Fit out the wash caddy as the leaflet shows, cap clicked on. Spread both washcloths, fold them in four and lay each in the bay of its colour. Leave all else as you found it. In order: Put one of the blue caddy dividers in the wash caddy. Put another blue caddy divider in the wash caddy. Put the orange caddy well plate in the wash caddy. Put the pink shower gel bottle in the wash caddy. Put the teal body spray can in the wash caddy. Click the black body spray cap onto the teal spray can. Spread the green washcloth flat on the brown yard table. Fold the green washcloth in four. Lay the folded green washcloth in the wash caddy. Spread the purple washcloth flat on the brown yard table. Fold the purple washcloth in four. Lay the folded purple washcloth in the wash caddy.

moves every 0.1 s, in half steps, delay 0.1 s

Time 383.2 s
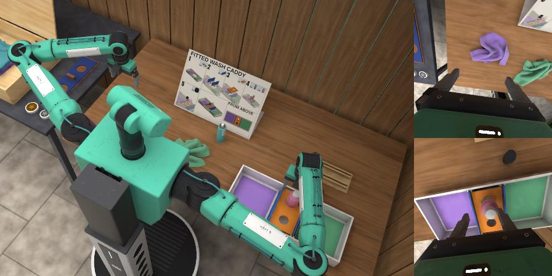C556 R610851427500600500588500452066e596794336 L434824541500600500588500453110e342784531

R429496576
R431498577500500500503
R431496577
R432498576
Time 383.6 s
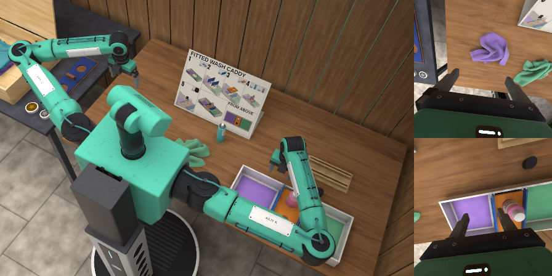C556 R597850443500600500588499452070e605797351 L434825541500600500588500453110e342784531

R429498576
R431498575e531506605
R432496576e525504608
R432496576
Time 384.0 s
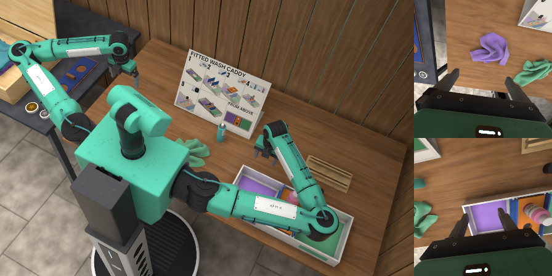C556 R583850460500600500588500452069e612800373 L434825541500600500588500453110e342784531

R432498576
R432498576
R432498576
R432496573
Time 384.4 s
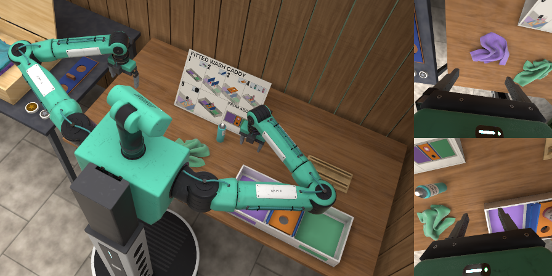C556 R569849476500600500588500452069e615802397 L434825541500600500588500453110e342784531

R432496576
R431498577503500500503e477500610
R428500580
R428500580
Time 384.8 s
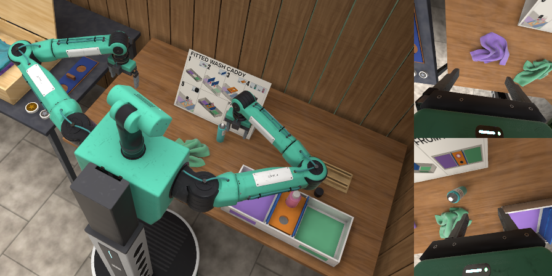C556 R555849493500600500588500452070e612803421 L433825541500600500588500453110e342784531

R440510564
R459522544
R481528520
R494524503
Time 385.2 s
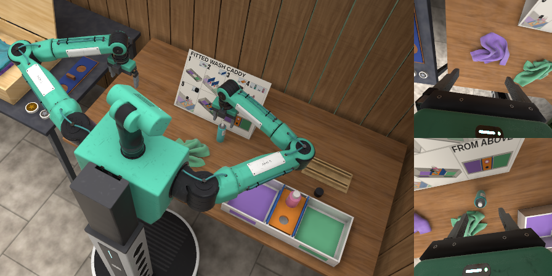C556 R542852507500600500588500452072e605804439 L433825541500600500588500453110e342784531

R500514497
hold
R501500499
hold
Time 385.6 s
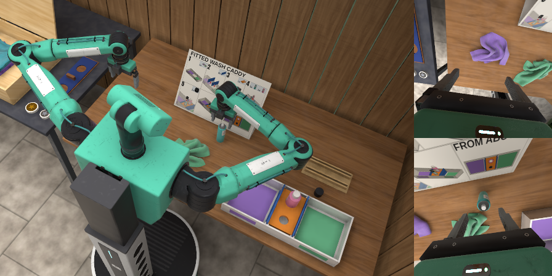C556 R541855508500600500588500452072e604806440 L433825541500600500588500453110e342784531

hold
hold
hold
R503498497
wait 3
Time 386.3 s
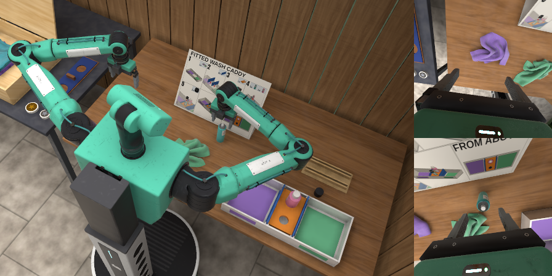C556 R542855508500600501588500452072e604806440 L433825541500600500588500453110e342784531

R503504500
R506508503
R507518504497500500500
R509526505
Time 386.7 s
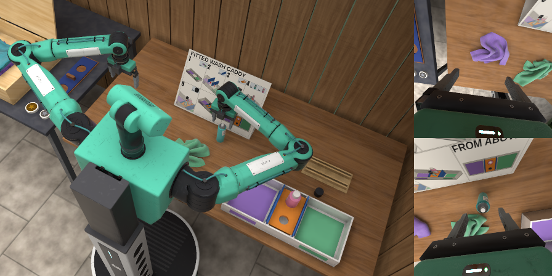C556 R543857509500600500588500452072e604807440 L433825541500600500588500453110e342784531

R506530503
R501530499e500512497
R500532497e500512497
R500532497e500514497
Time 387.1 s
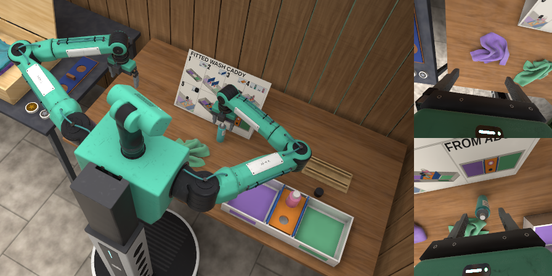C556 R543863509500600499588500452072e604810440 L433825541500600500588500453110e342784531

R500532497e500516497
R500530497e500516497
R500522497e499514499
R500514497e499506501
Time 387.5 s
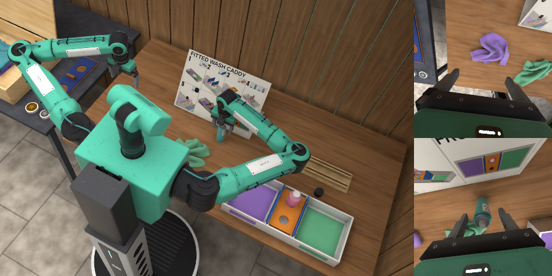C556 R543870509500600499588500452072e603812439 L433825541500600500588500453110e342784531

R500506500
hold
hold
R500498497501500501460
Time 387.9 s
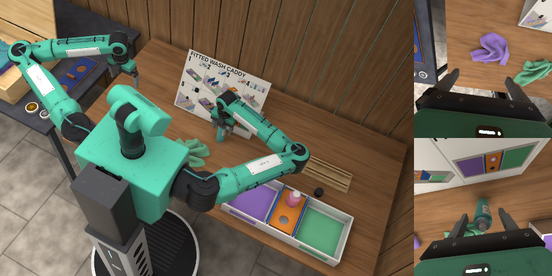C556 R543872510500600499588500452072e603813440 L433825541500600500588500453110e342784531

R500498497501500501460
R500498497500500500460
R500498497500500500460
R500498497500500500490
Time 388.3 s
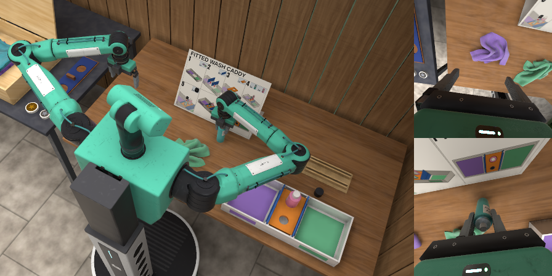C556 R543872509500600499588500452037e603813439 L433825541500600500588500453110e342784531

R500498497500500500490
R500498497500500500490
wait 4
R501482499
R503466497
R507452487
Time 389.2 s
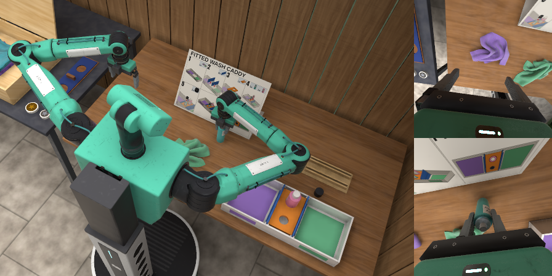C556 R543871509500600499588500452037e604813439 L433825541500600500588500453110e342784531

R513446471
R529448448
R543454425
R548464416
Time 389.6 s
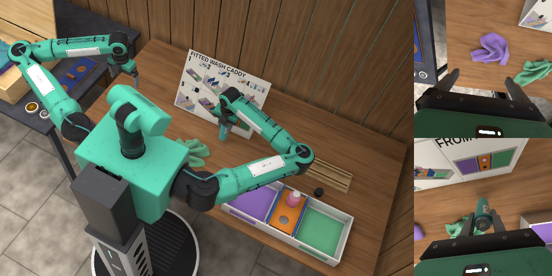C556 R546860504500600500588500452037e607808434 L433825541500600500588500453110e342784531

R545468419
R544472421e525480409
R544472421e521480404
R544472421e514480406
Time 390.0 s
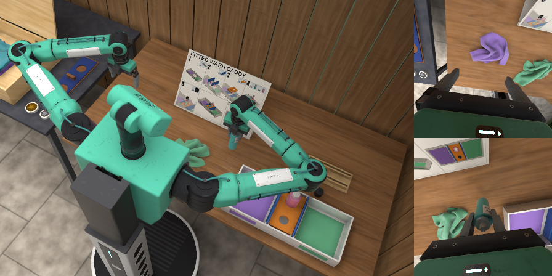C556 R556854487500600500588500452037e613804414 L433825541500600500588500453110e342784531

R547474418
R548476416
R548478413
R546484415
